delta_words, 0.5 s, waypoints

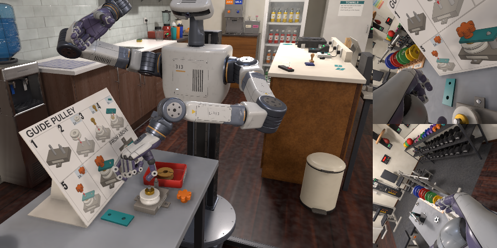R -271 68 875, 33 20 -92, -89 38 -23, 96, tips 15 -12 123, 21 106 124, 4 106 125, -13 107 122, -28 104 102. L -139 456 677, 3 97 -26, 93 7 36, 34, tips 16 -12 116, 16 -78 108, 7 -44 74, -10 -40 66, -21 -39 60. Camera 553, 0 39 92, 100 0 0

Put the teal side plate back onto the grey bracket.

R left 1 tipaway 0 L left 31 near 19 tipaway 8 ccw 33 tipleft 5 close 6t500494495i501504498m500500498r500499498l500500498
